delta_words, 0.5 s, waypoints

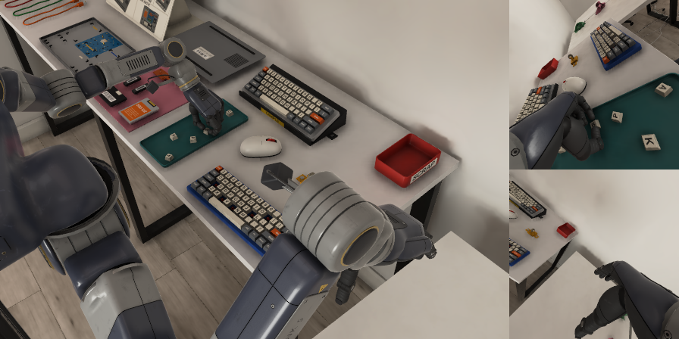R 124 554 364, 0 100 0, 74 0 67, 96, tips 15 -12 123, 21 106 124, 4 106 125, -13 107 122, -28 104 102. L -177 913 1057, 0 100 0, -78 0 62, 6, tips 18 -32 106, 18 -62 108, 6 -43 74, -10 -40 66, -21 -39 60. Base. Camera 920, -4 71 70, 100 5 0

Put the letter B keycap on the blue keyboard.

R right 0 tipaway 0 L right 0 close 2t500499500i500505499m500500500l500500500
